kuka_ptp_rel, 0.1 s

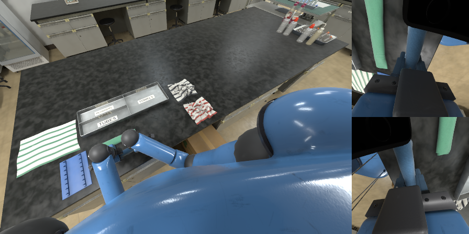R joints -50 11 105 -8 -108 -51, 383 100 880, 19 2 -98, 97 14 19, 28. L joints 2 -15 133 -1 -107 -84, 363 228 880, 19 2 -98, -97 -15 -19, 29. Torso joints 680. Base. Head -21 59. Camera 93 -24 1590, 48 -19 -86, -36 -93 0

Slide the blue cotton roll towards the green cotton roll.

R: PTP_REL {A1 -1.21, A2 1.04, A3 -1.53, A4 -0.16, A5 0.34, A6 1.20}
R: GRIP(22.2)
L: PTP_REL {A1 2.58, A2 -0.29, A3 0.11, A4 0.33, A5 0.10, A6 -2.51}
L: GRIP(24.2)
